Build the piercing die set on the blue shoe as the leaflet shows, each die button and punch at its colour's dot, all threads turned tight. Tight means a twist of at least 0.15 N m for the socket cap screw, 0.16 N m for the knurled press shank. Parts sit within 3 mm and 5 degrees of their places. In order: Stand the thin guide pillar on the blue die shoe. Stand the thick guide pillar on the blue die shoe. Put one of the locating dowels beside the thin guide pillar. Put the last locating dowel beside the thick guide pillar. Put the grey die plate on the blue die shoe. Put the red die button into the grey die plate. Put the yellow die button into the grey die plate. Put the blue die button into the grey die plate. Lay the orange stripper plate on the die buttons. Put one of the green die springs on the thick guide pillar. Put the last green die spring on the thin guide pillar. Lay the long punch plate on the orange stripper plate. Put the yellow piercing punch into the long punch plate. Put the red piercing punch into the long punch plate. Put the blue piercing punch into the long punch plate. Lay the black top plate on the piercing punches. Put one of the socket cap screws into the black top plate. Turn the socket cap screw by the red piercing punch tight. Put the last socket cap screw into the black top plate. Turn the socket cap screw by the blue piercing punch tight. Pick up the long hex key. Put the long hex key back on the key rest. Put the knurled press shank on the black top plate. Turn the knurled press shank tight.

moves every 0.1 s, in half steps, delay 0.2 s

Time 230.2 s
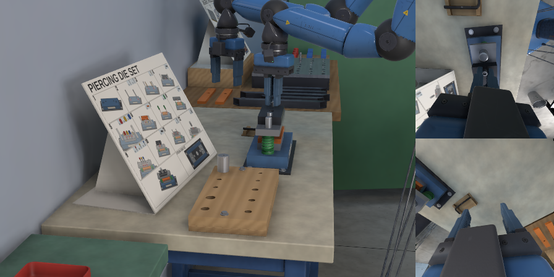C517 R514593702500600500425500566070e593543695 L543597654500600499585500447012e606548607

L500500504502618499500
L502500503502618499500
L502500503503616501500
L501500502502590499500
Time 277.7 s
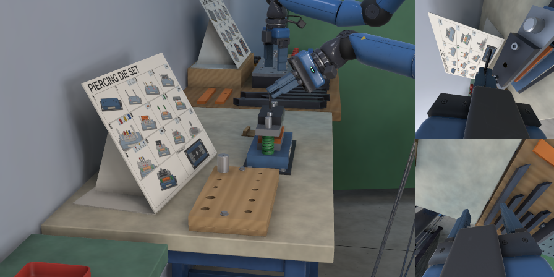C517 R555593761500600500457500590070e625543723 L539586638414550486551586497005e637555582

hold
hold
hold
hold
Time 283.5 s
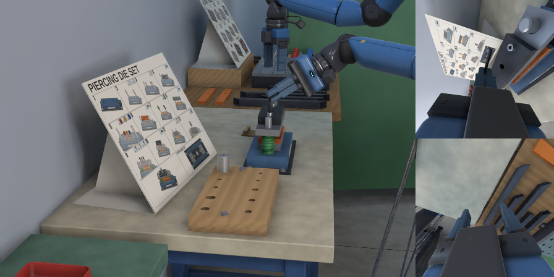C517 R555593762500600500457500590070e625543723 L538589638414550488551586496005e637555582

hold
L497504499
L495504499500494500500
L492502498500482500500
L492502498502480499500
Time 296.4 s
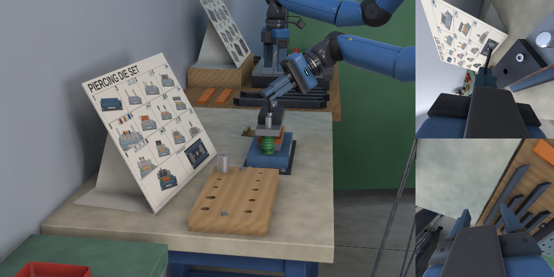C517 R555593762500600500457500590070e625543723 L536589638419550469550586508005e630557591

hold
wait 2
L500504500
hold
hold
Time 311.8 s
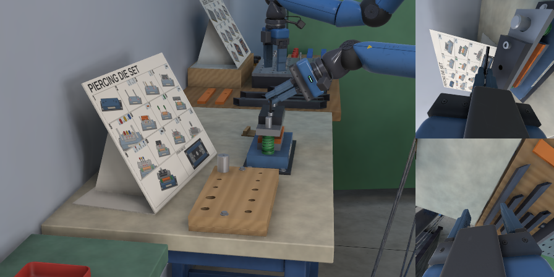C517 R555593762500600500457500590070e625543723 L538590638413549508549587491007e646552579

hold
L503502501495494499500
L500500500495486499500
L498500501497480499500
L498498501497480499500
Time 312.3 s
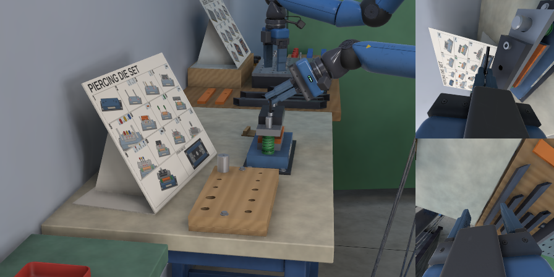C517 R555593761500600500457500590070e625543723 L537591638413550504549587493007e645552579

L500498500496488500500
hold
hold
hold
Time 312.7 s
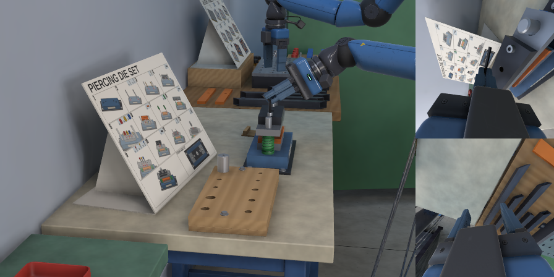C517 R555593762500600500457500590070e625543723 L537591639414550493550587497006e639554582

hold
L502498499503500498500
L501496497511502498500
L502494499512504500500
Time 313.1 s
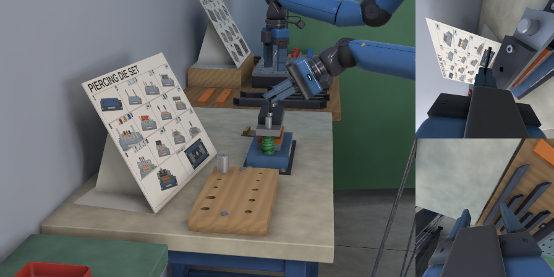C517 R555593762500600500457500590070e625543723 L537590639413550494550587497005e639554582

L502494499505504501500
L500494500
L498494501500496500500
L498494501
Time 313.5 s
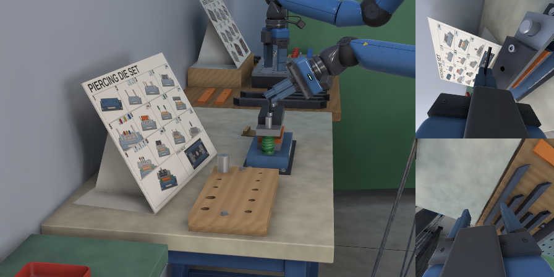C517 R555593761500600500457500590070e625543723 L537590638413550499550587501005e642553581

L500496500500500500500
L500496500500502500500
L502494499
hold
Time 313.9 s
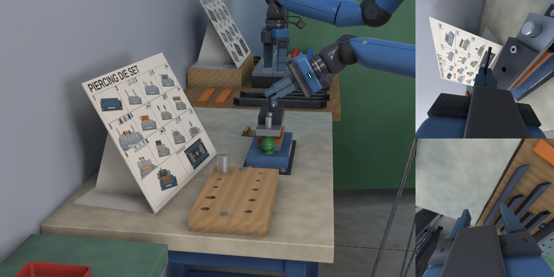C517 R555593762500600500457500590070e625543723 L537589638414550498550586501005e641553581

hold
hold
L504486502
L510472506
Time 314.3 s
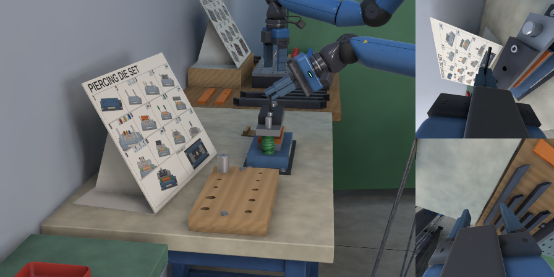C517 R555593762500600500457500590070e625543723 L537588638414550498550586501005e642553581

L517476518
L521488536500502500500
L521498562500504500500
L517506583500504500500
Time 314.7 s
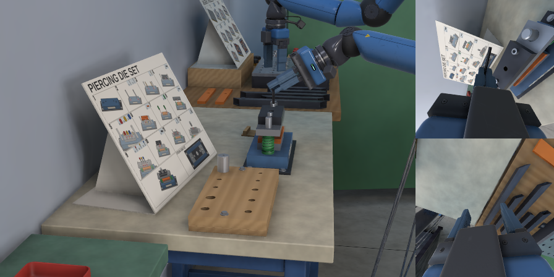C517 R555593762500600500457500590070e625543723 L540584641414550498550586501005e640553579

L512510583500504500500
L508512572
L496512549
L489510525502502499500
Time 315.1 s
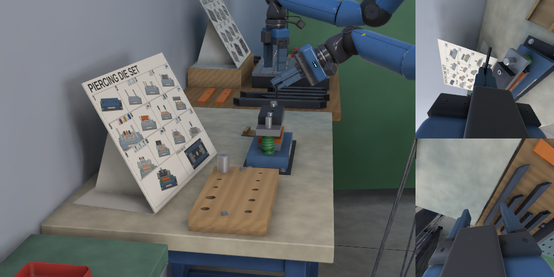C517 R555593762500600500457500590070e625543723 L543585658413550500550587500005e631556585

L492506510
hold
hold
hold
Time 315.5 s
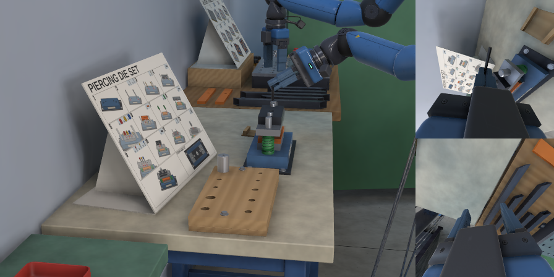C517 R555593762500600500457500590070e625543723 L541587663414550501550586500005e628557591

hold
hold
hold
hold
L502502496498502501500
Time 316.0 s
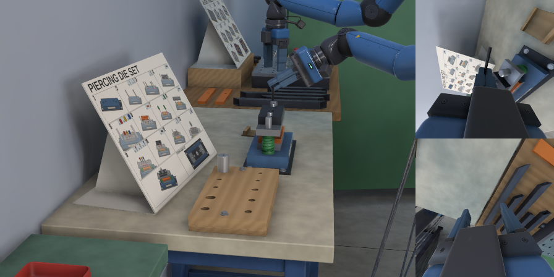C517 R555593762500600500457500590070e625543723 L541587663414550501550586500005e628557591

L505506497498504501500
L503506498
L502506499500502500500
L500504500
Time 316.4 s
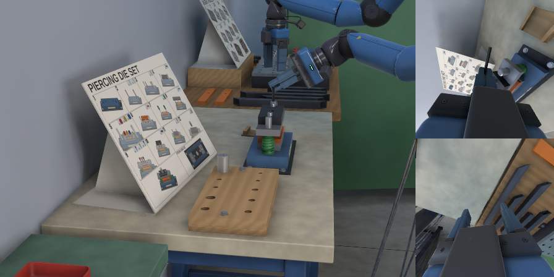C517 R555593762500600500457500590070e625543723 L542588663413550503550587498005e628557590

L500502500
hold
L500500500
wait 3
L500502500
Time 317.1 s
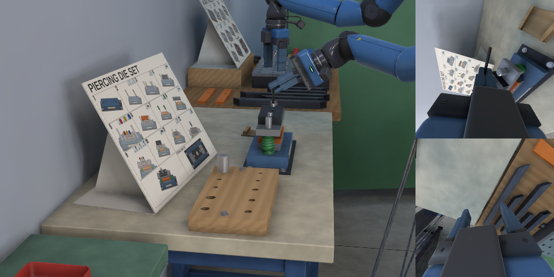C517 R555593762500600500457500590070e625543723 L542589663413550503550587498005e628557589

L500504500
L500504500
L502504499
L502506499
hold
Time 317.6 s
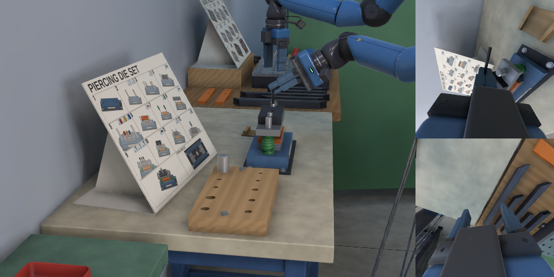C517 R555593762500600500457500590070e625543723 L542589663413550503550587498005e628557589

hold
L502500499
L502502499
L502504499
hold
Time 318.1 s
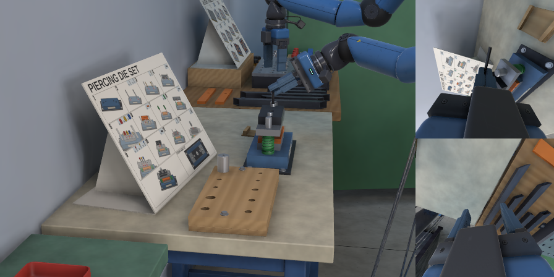C517 R555593762500600500457500590070e625543723 L542590663413550503550587498005e628557589

hold
L502504499501506497500
L504504500501516497500
L508504498501524497500
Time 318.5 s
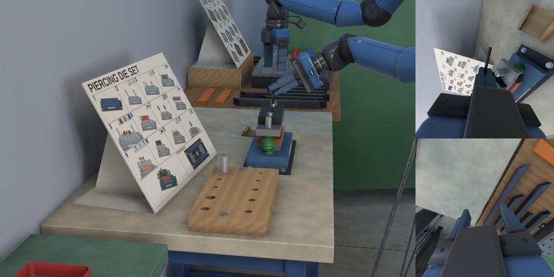C517 R555593762500600500457500590070e625543723 L542591663413549503549587498005e628557589

L508504498501528497500
L510504497499528498500
L510504497497526499500
L508504498497522499500
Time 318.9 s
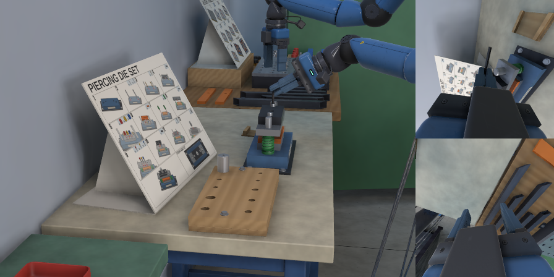C517 R555593762500600500457500590070e625543723 L543590663415550517549587491006e632556584

L508504498497516499500
L505504497497510499500
hold
hold
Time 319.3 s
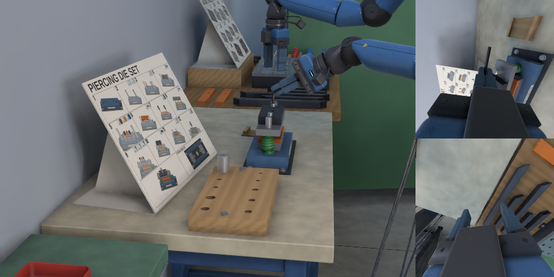C517 R555593762500600500457500590070e625543723 L544590663418550529547587484006e637554580

L505506497497512499500
L507504496497518499500
L509504495496518500500
L507504496496516500500
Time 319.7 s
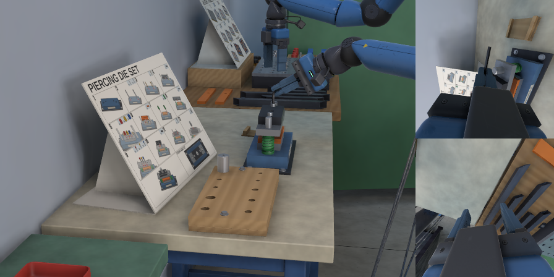C517 R555593762500600500457500590070e625543723 L544590663420550533547587483006e639554579

hold
hold
hold
L501504497495498499500
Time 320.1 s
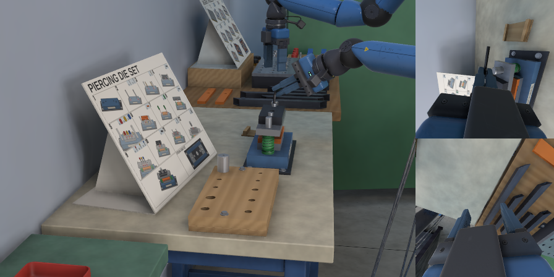C517 R555593762500600500457500590070e625543723 L545590663423550540545587479007e642553579

L501504497495490499500
L499504498496486500500
L498502497494486501500
L499502498496492500500
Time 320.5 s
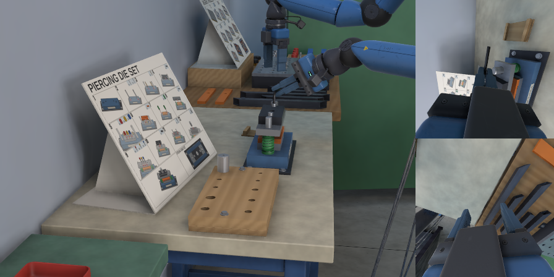C517 R555593762500600500457500590070e625543723 L545590663422550537546586481006e641553579

hold
hold
hold
L502500496502500499500
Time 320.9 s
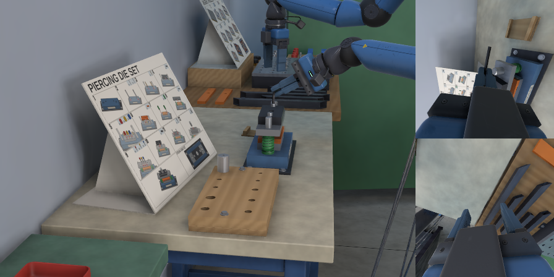C517 R555593762500600500457500590070e625543723 L544591663420550532547586483006e638554580

L500500496505500497500
L500498496
L501498497502502499500
L501496497500498500500
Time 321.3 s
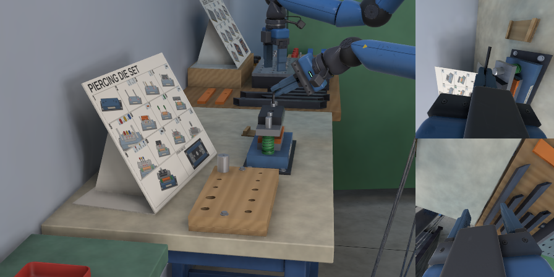C517 R555593762500600500457500590070e625543723 L544591663420550533548586485006e639554580

L499492498500494500500
L499492498
L501492497498500501500
L501494497498502501500
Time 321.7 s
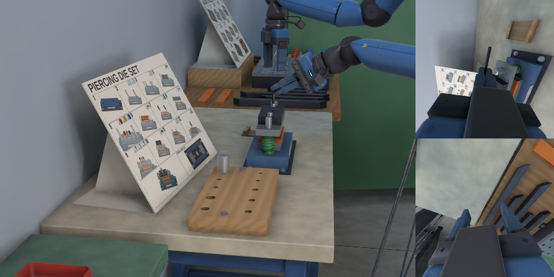C517 R555593762500600500457500590070e625543723 L544590663420551532549586486006e639554580

L502494499
hold
hold
hold
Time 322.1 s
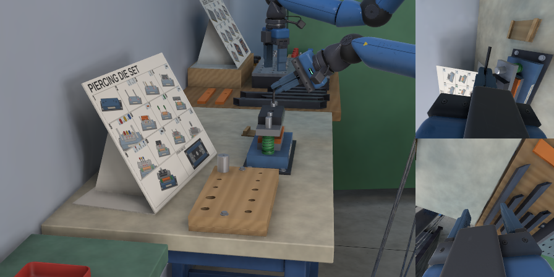C517 R555593762500600500457500590070e625543723 L544589663420550532548586485006e639554579

L503486501500496496500
L503478501498488489500
L501492509495472473500
L499514517494454455500
L500526523497444444500
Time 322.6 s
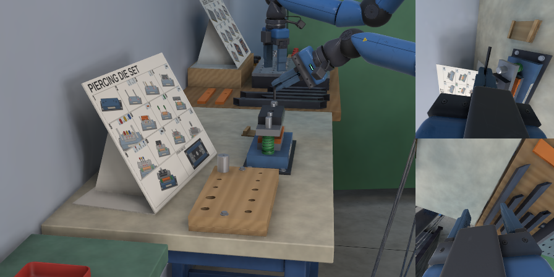C517 R555593762500600500457500590070e625543723 L545586663421554529552584487005e637554580

L499530526501438439500
L498530529507436438500
L501530530515438440500
L500530528524438442500
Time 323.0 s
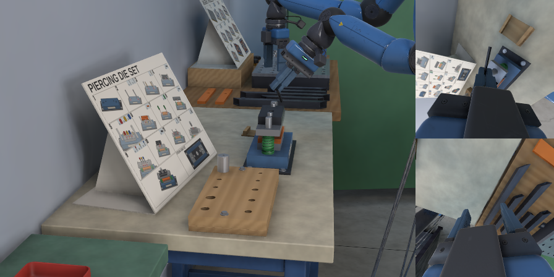C517 R555593762500600500457500590070e625543723 L544591667442581500580558513005e622558601

L497530530530438445500
L493532535538440450500
L490534538543440456500
L488538542549440461500
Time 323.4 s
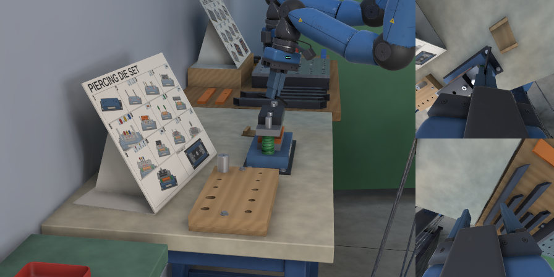C517 R555593762500600500457500590070e625543723 L544598674484599498580514559005e607555618

L484540544551442468500
L484546544547450477500
L488550542540460485500
L493548532525476495500
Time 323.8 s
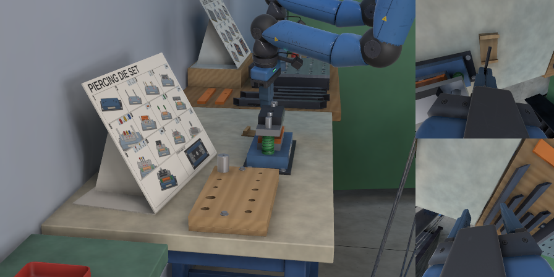C517 R555593762500600500457500590070e625543723 L541607683508595531543468584005e601554617

L499544517509490499500
L500544507
L503552505
L506550506510502501500
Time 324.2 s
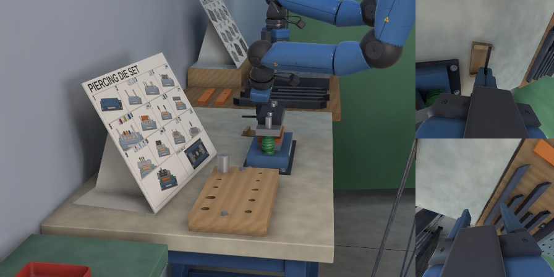C517 R555593761500600500457500590070e625543723 L539616690506587549523451584005e601554616

L507546508
hold
hold
hold
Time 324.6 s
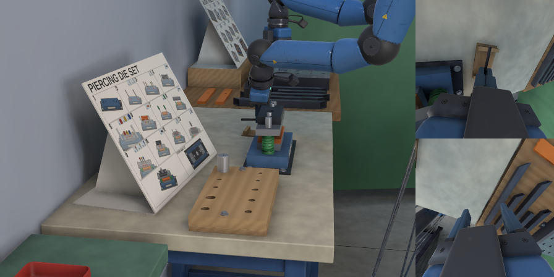C517 R557592761499600500457500590070e625542723 L538617689505590543523457587005e599553619

hold
L509524511
L509506511
L504490511519504500500
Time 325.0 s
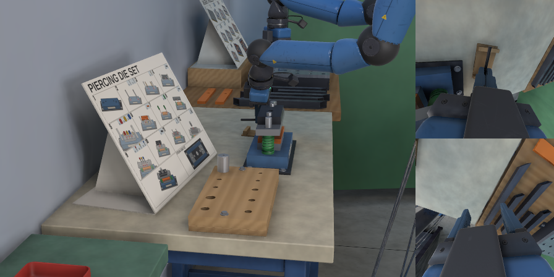C517 R556592761499600500457500590070e625543723 L538617689505590543523457587005e599553619

L502480511512510500500
L500488512502528496500
L501506513497542495500
L501524509497534495500
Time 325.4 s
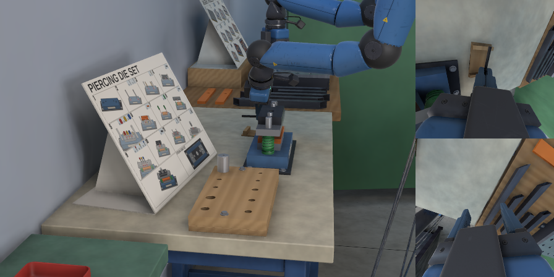C517 R555593762500600500457500590070e625543723 L539615691508586551526449582005e601555617

L499532503498516497500
L499534498500506500500
L499532498
L500520500
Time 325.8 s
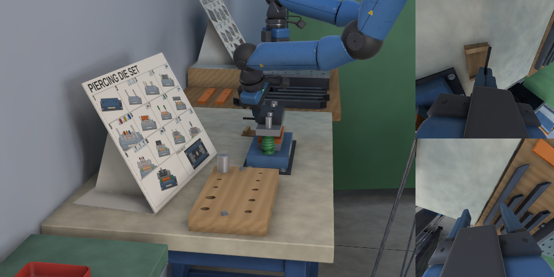C517 R555593762500600500457500590070e625543723 L539620693522586546542449575005e590550623

hold
hold
hold
hold
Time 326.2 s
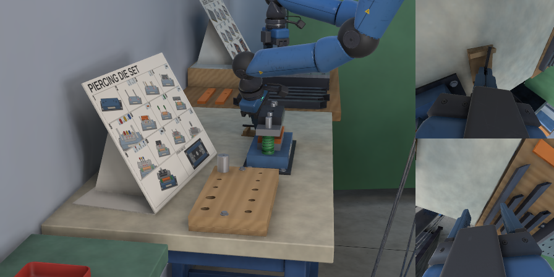C517 R555593762500600500457500590070e625543723 L539623692522586546543449575005e590549624

L500506500498498501500
L500510500
L500510500
L500510500499500498510
